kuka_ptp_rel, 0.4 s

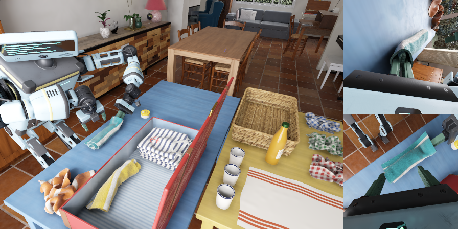R joints 142 31 -100 97 126 -74 82, 482 -60 129, -23 35 -91, 38 89 25, 88. L joints 141 51 -126 114 147 -29 173, 474 107 34, -1 -79 -61, -41 -56 72, 8. Torso joints 289. Base. Camera 1166 -675 740, -35 77 -54, 90 44 4

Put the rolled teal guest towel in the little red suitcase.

R: PTP_REL {A1 -0.03, A2 -6.71, A3 1.33, A4 -2.35, A5 -4.94, A6 -4.22, A7 -24.33}
L: PTP_REL {A1 0.31, A2 0.03, A3 -0.02, A4 0.11, A5 -0.02, A6 -0.06, A7 0.20}
L: GRIP(5.3)
SET_torso({t1 -1.5})
